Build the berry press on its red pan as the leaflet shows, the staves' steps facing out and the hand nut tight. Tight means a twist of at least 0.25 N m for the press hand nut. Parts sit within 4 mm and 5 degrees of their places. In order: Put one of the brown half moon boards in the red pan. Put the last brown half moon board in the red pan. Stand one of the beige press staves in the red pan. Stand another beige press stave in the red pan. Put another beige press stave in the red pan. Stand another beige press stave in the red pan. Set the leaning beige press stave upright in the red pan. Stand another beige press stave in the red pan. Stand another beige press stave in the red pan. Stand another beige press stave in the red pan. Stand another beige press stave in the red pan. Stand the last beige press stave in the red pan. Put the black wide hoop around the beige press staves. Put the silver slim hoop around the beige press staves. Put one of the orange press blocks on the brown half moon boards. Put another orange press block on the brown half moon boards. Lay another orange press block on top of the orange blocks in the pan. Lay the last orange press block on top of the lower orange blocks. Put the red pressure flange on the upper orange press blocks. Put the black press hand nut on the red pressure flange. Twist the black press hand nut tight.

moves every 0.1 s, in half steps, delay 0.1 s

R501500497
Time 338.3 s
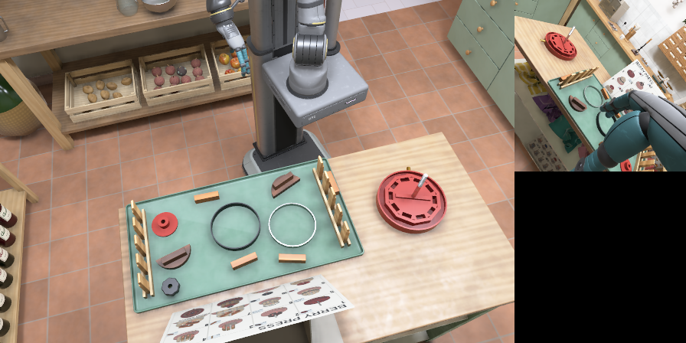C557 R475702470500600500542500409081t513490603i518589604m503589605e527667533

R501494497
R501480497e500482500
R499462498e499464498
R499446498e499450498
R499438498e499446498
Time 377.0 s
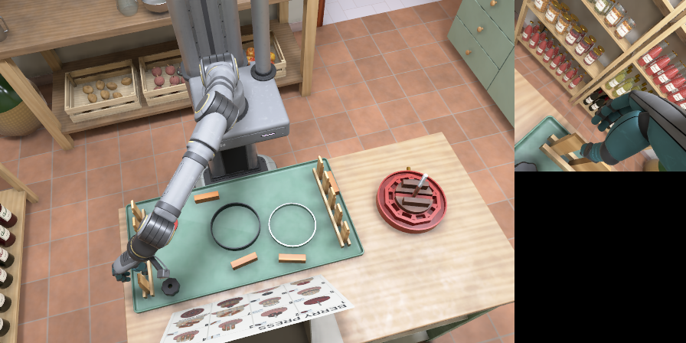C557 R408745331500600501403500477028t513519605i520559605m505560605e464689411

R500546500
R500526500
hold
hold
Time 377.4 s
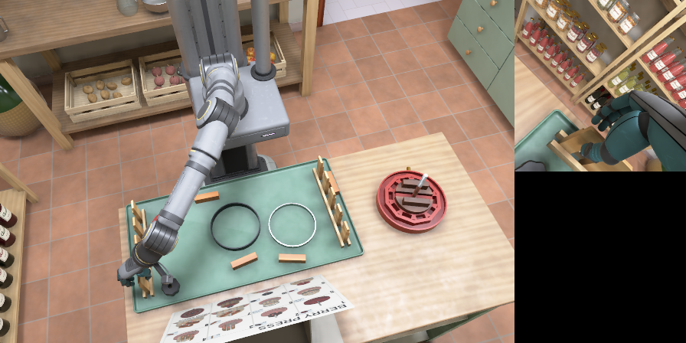C557 R408754331500600501403500478028t513519605i520559605m505560605e464692410

R500500500
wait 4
R501500502
hold
hold
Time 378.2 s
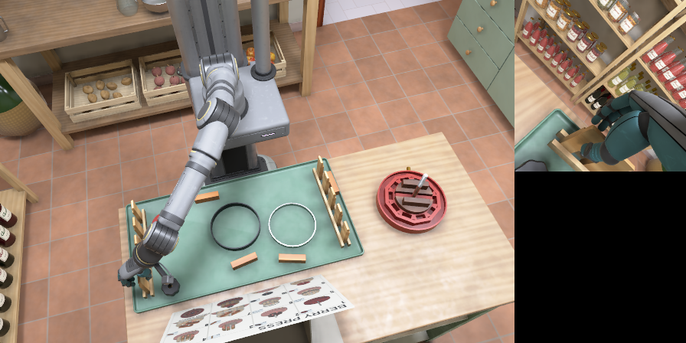C557 R408755331500600500403500478028t513519605i520559605m505560605e464692410

hold
R499498498500498500500
R499498498497498499500
hold
hold
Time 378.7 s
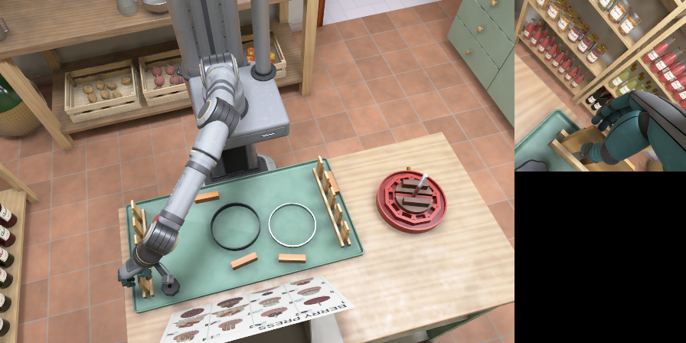C557 R408755331500600500403500477028t513519605i520559605m505560605e465692410

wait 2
Rt500506501i499497501m498496501
Rt500507500i499497500
Rt500508500m498495500
Rt501510499i499496500m499494499
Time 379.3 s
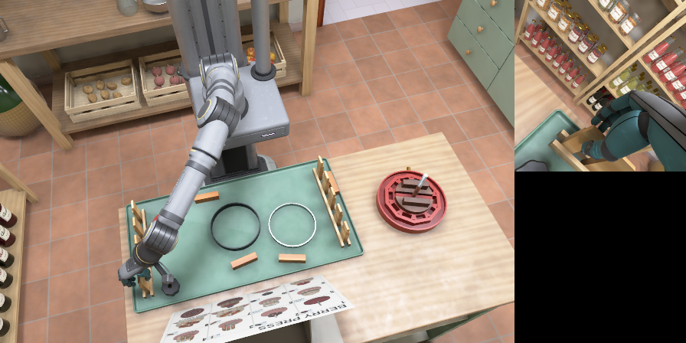C557 R408755331500600499403500477022t513523606i519558606m504557606e465691410

Rt502510498m500494498
Rt502508498i500496500m501494498
Ri500495499m501495498
Rt500506499i500494499m500495499
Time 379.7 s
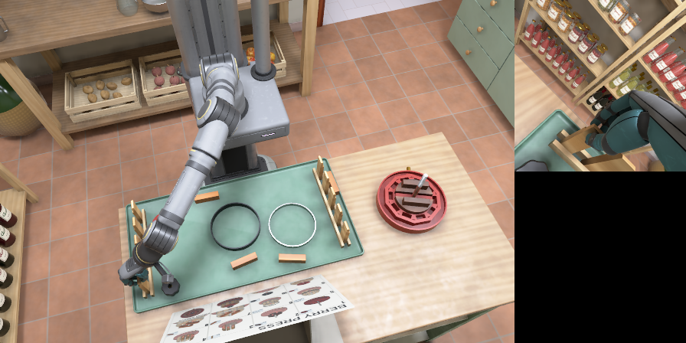C557 R408755331500600499403500477007t514533604i518554606m503551605e465691410

Rt500509497i499495499m500495499
Rt500511497i499495499
Rt499511496i499494498
Rt499511496
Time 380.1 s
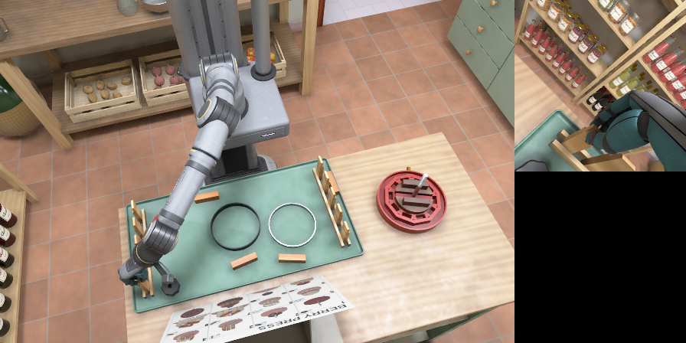C557 R408755331500600499403500477004t514534604i518551606m503550605e465691410

Rt499511496
hold
R500490500
R500474500
R498454501
R498436501
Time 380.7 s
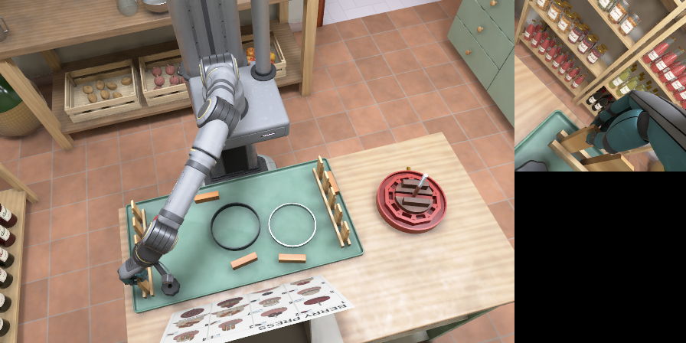C557 R408753331500600499403500477004t513534604i518550606m503550606e465691410

R498420501
R500406500
R500398500
R500392500
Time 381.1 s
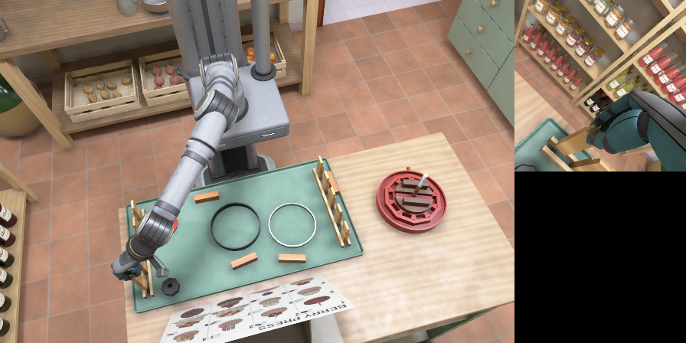C557 R408742331500600499403500477004t513534604i518550606m503550606e464687412

R500398500
R500414500
R499440503
R501466502
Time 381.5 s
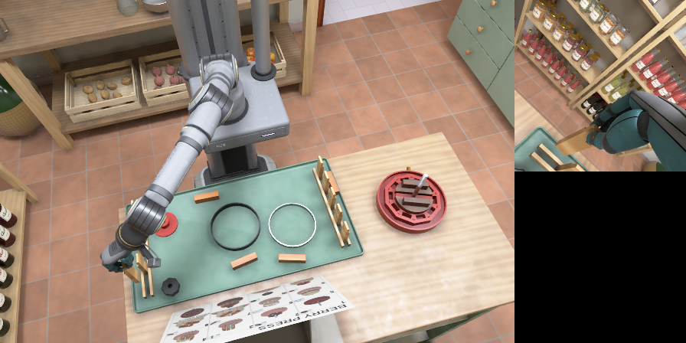C557 R408725331500600499403500477004t513534604i518550606m503550606e460683413

hold
hold
hold
hold
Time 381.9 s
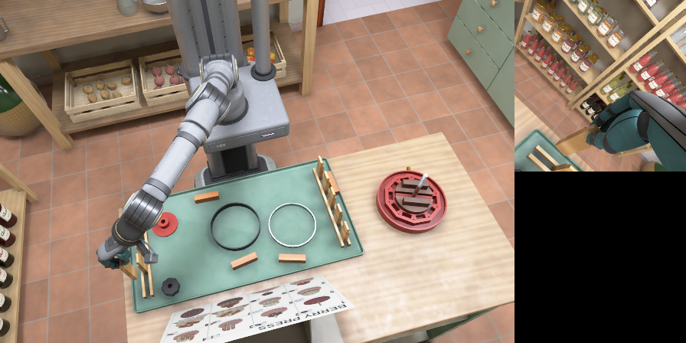C557 R408721331500600499403500477004t513534604i518550606m503550606e459683413

B500502500
B500507500
B500514500
B500522500
B500530500
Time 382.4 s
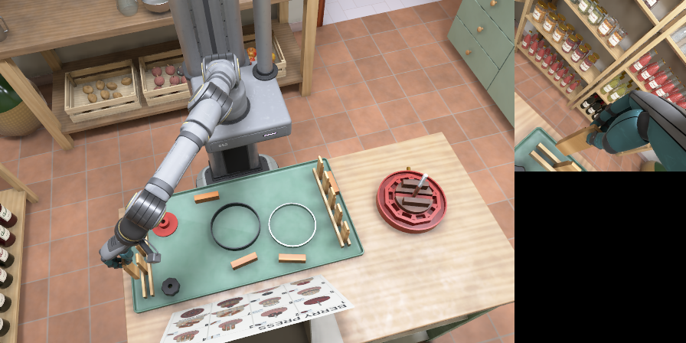C557 R410721331500600499403500477004t513534604i518550606m503550606e462683414

B500537501
B500544501
B500550501
B500555500
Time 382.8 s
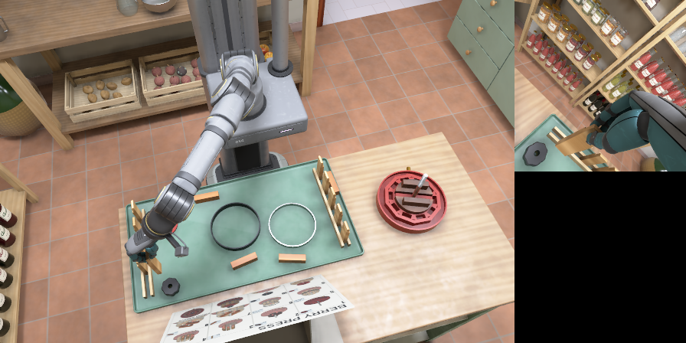C557 R425721335500600499403500477004t513534604i518550606m503550606e477683417

B500560500
B500564501
B500568501
B500571501
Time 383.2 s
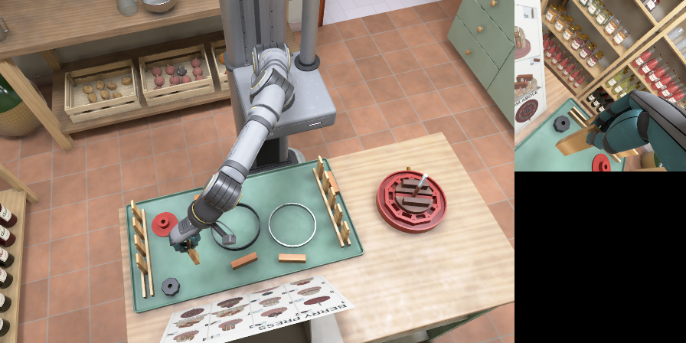C557 R450721340500600499403500476004t513534604i518550606m503550606e502683423

B500572501
B500573501
B499573500
B499573500
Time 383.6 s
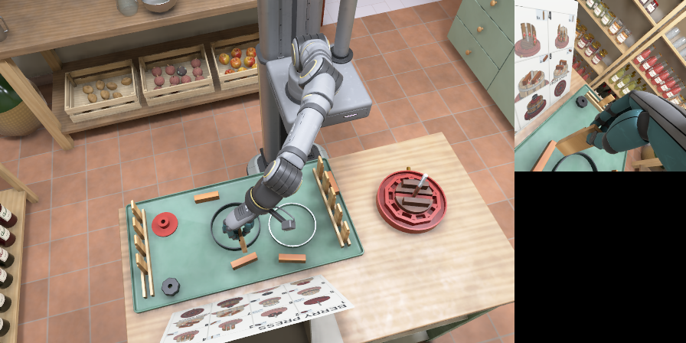C557 R481721347500600499403500476004t513534604i518550606m503550606e532683430

B500571501
B500568501
B500565501
B500561501
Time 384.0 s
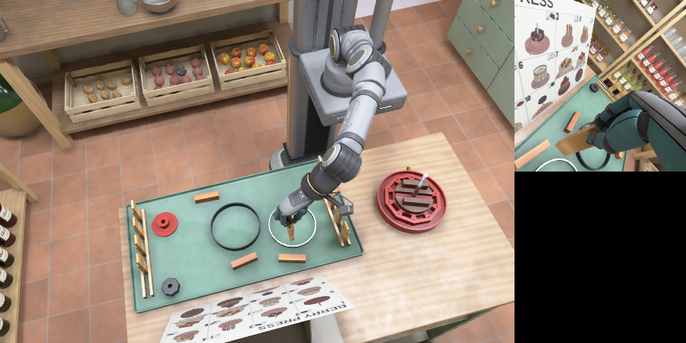C557 R511721355500600499403500476004t513534604i518550606m503550606e561683437

B500556501
R497500499 B500551500
B500545500
B500538500
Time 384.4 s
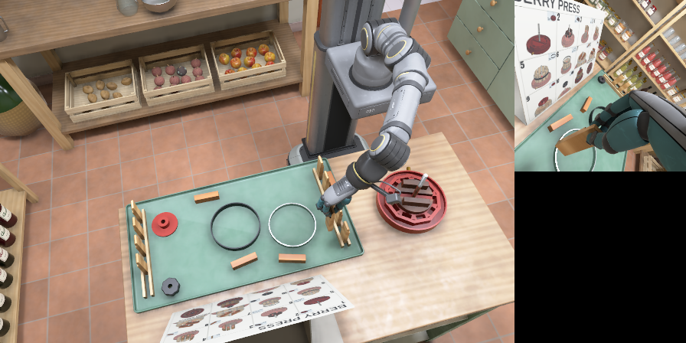C557 R535721360500600499403500476004t513534604i518550606m503550606e585683443

B500531500
B500523500
B500516501
B500508501
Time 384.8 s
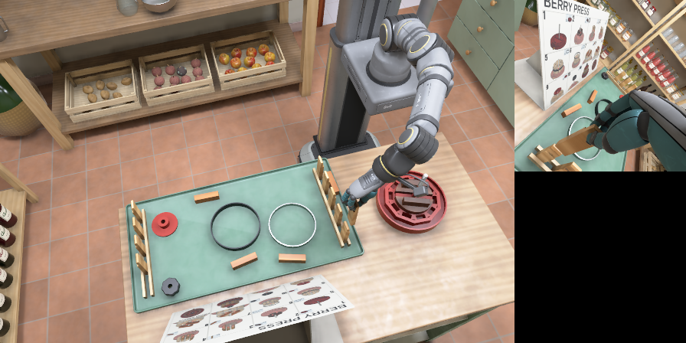C557 R548721363500600499403500476004t513534604i518550606m503550606e598683446

hold
hold
hold
hold
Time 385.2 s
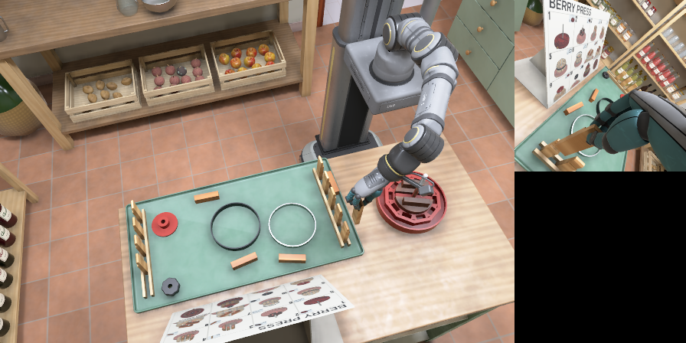C557 R550721364500600499403500476004t513534604i518550606m503550606e600683447

R503498501
R510496509500504500500
R523494521501508502500
R545502540501514502500
